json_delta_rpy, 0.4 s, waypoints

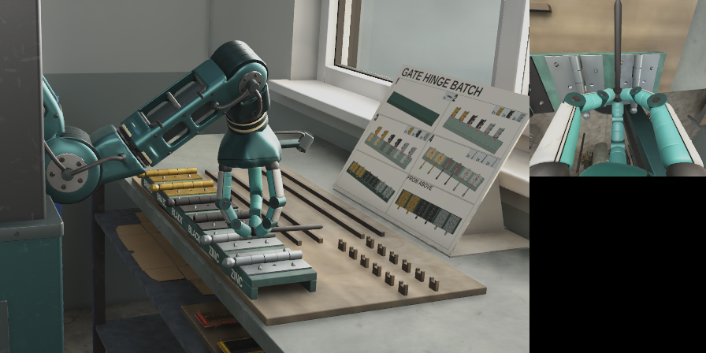R 60 -429 84, -17 -3 -99, -86 49 13, 9, tips 0 -13 151, 11 6 151, -11 6 151. Base. Camera -1002 5 476, 89 -37 -26, -38 -93 5

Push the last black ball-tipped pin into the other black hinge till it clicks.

{"arm": {"position": {"x": 74.8, "y": 77.5, "z": 0.0}, "rotation": {"roll": 0.3, "pitch": -0.6, "yaw": -0.1}, "grip": 0.19, "thumb": {"thumb_x": 0.0, "thumb_y": 27.7, "thumb_z": -18.7}, "index": {"index_x": -33.8, "index_y": -19.9, "index_z": -30.8}, "middle": {"middle_x": 33.8, "middle_y": -19.9, "middle_z": -29.9}}, "base": {"forward": 0.1, "left": 0.0, "turn_left": -0.1}}
